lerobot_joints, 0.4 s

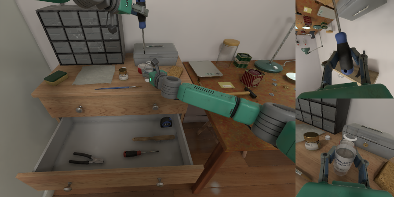R joints 66 19 102 76 -10 33 80, 765 -38 383, 91 37 -16, 38 -93 0, 41. L joints 124 11 52 69 -30 -9 -13, 747 -10 645, 67 -65 -35, 67 74 -8, 33. Torso joints 226. Base. Camera 129 -4 745, 75 -4 -66, -5 -100 0
{"right_j1.pos": 65.6, "right_j2.pos": 18.7, "right_j3.pos": 102.4, "right_j4.pos": 75.8, "right_j5.pos": -9.9, "right_j6.pos": 33.4, "right_j7.pos": 79.7, "right_grip.pos": 35, "left_j1.pos": 124.3, "left_j2.pos": 11.2, "left_j3.pos": 51.5, "left_j4.pos": 69.2, "left_j5.pos": -30.1, "left_j6.pos": -8.8, "left_j7.pos": -12.6, "left_grip.pos": 29, "t1.pos": 225.9, "forward.pos": 0.0, "left.pos": 0.0, "turn_left.pos": 0.0}

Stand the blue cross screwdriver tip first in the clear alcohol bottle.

{"right_j1.pos": 65.6, "right_j2.pos": 18.8, "right_j3.pos": 102.4, "right_j4.pos": 75.9, "right_j5.pos": -10.0, "right_j6.pos": 33.5, "right_j7.pos": 79.7, "right_grip.pos": 34, "left_j1.pos": 118.0, "left_j2.pos": 9.2, "left_j3.pos": 58.6, "left_j4.pos": 62.6, "left_j5.pos": -33.7, "left_j6.pos": -13.1, "left_j7.pos": -21.1, "left_grip.pos": 21, "t1.pos": 225.9, "forward.pos": -0.1, "left.pos": -0.1, "turn_left.pos": 0.0}
